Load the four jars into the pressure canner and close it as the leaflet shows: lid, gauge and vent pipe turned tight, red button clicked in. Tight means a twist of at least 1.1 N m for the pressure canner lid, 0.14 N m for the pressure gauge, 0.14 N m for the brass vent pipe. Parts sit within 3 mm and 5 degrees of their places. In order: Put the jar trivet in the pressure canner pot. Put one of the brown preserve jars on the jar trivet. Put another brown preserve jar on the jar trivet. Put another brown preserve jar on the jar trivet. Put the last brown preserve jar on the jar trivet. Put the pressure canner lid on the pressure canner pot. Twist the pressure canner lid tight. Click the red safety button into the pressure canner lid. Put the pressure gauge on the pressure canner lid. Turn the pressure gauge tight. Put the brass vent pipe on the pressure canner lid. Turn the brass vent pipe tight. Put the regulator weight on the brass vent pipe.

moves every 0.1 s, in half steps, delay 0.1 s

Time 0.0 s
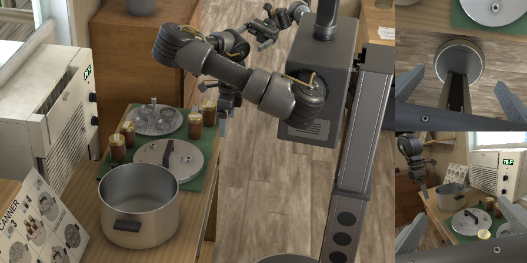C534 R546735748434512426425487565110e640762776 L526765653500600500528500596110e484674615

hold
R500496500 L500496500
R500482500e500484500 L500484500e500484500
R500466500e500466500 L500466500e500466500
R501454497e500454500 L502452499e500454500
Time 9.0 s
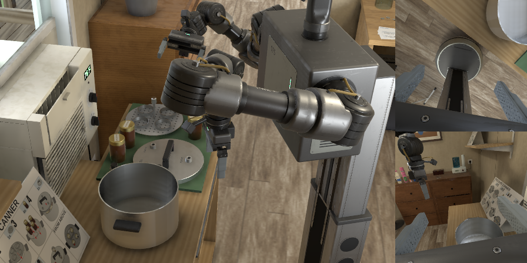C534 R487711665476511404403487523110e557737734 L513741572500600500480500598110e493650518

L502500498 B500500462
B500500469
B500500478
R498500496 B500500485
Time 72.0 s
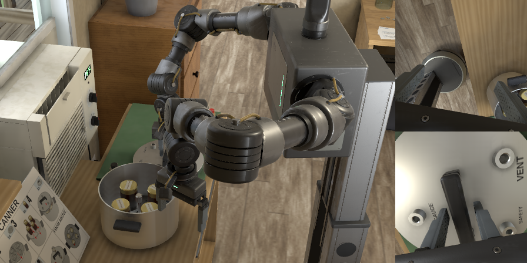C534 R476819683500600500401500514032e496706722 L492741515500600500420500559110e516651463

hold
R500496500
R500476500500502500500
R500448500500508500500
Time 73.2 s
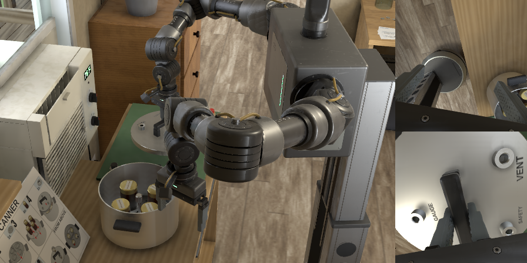C534 R476784681500600500431500573022e499688730 L492741515501600500420500559110e516651463

R479482409500556500500e442498428
R476490400500556500500e441506420
R476494398500554500500e440498409
R476494400498554502500e446490408
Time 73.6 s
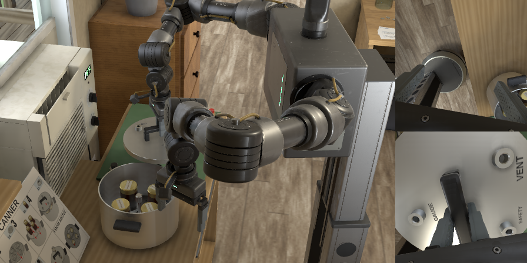C534 R470782659501600501472500596022e485688712 L492741515501600500420500559110e516651463

R474492400498556502500e452492406
R476492400500556500500e460504407
R476492398500556500500e464498401
R476494400500556500500e467490396
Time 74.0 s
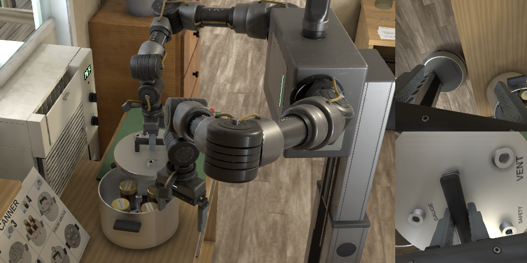C534 R465781641501600500509500600022e477688697 L492741515500600500420500559110e516651463

R476494402500556502500e476496402
R476492402500556502500e484506407
R478492405498554502500e489506409
R481494413498550500500e491494408
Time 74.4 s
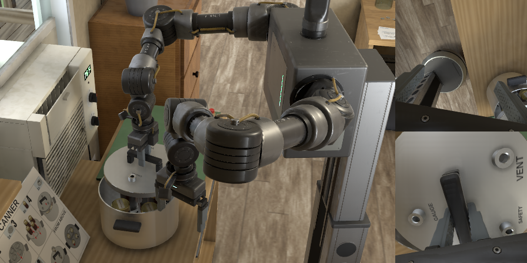C534 R460781620500600501549499587022e472688676 L492741515501600500420500559110e516651463

R484494431500538500500e496490424
R488492453500526502500e500494452
R494494476500514502500e500498474
Re499498492
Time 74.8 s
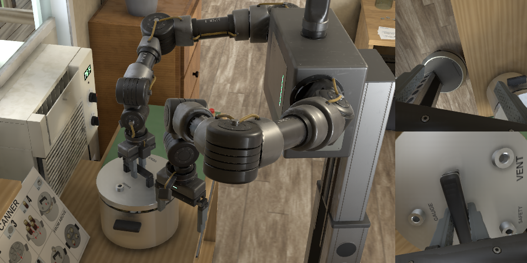C534 R456781607500600500570500571022e471688661 L492741515501600500420500559110e516651463

hold
hold
hold
R502504500500502500500
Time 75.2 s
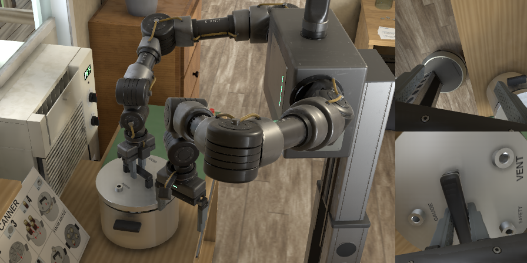C534 R456782607500600500571500571022e471688660 L492741515501600500420500559110e516651463

R504514502
R504520502
R500518502
R500516500
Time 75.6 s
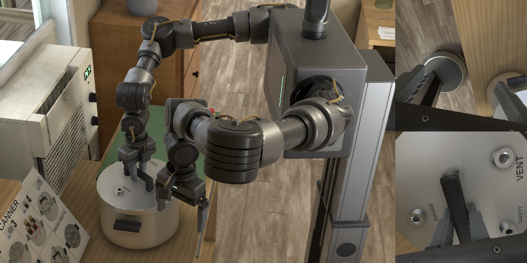C534 R456786607500600500571500570022e472691660 L492741515501600500420500559110e516652463

R502512500500504500500
R502506498500524500500
R502500500500546500500
R502500500500556500500
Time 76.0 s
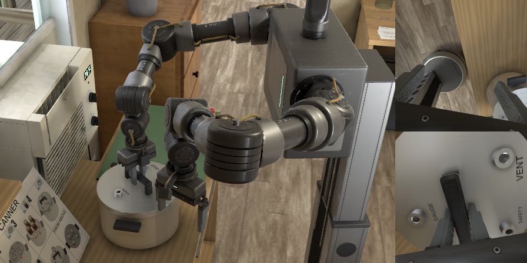C534 R456788607500600500579500562022e472693660 L492741515500600500420500559110e516651463

R502500500500556500500
R502500500500556500500
R502504500500558500540e502506502
R502502500500564500540e500494498
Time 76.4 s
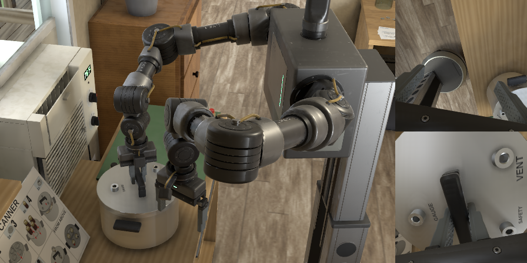C534 R456788607500600500597500524022e472696660 L492741515501600500420500559110e516652463

R502500500500572500540e498486496
R500496500500578500540
R500494500500580500540e498490498
R500494500500580500527
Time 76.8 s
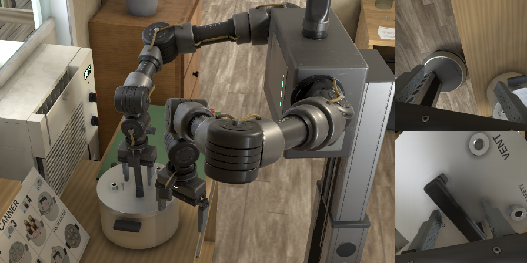C534 R457788607500600500593500464078e472695660 L492741515501600500420500559110e516651463

R500492500500578500500e500494504
R500494502500578500500e500494504
R500496500500576500500
R500498500500564500500
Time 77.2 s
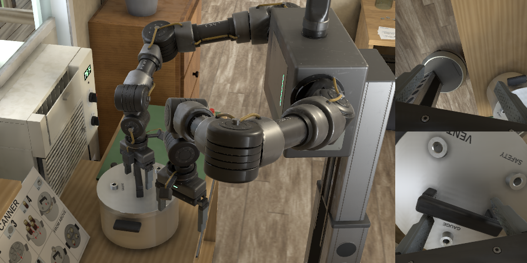C534 R456787607500600500565500424090e472694660 L492741515500600500420500559110e515651463

R500500500500550500500
R500500500500538500500
R500502500500530500500
R500502500500524500500
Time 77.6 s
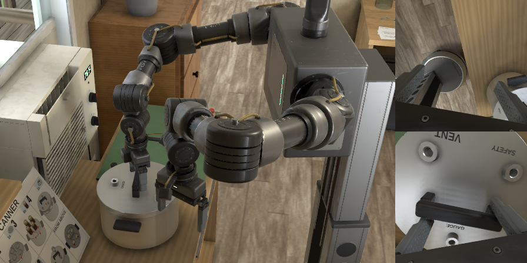C534 R456787607500600500537500407091e473696661 L492741515501600500420500559110e515651463

R500504500500520500500
R500506500500518500500e500502502
R500508500500516500500
R500508500500514500500
